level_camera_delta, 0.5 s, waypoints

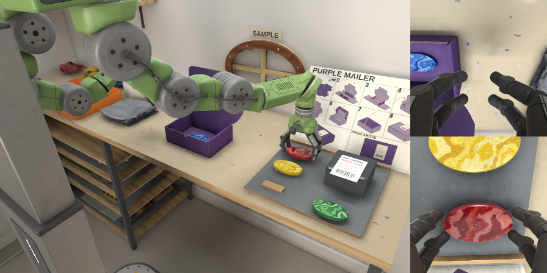R 298 645 934, 0 100 0, -78 0 62, 93, tips 18 -55 147, 18 53 146, -18 51 146, -18 -51 146. L -226 527 1178, 14 98 17, -78 0 63, 30, tips 18 23 146, 18 -23 146, -18 -23 146, -18 22 146. Base. Camera 682, -4 51 86, 100 7 0

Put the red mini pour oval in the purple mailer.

R500504500500500500476t500514500i500480500m500480499r500520499 L500500500500500500499t500500500i500501500m500499500r500501500 B500500500
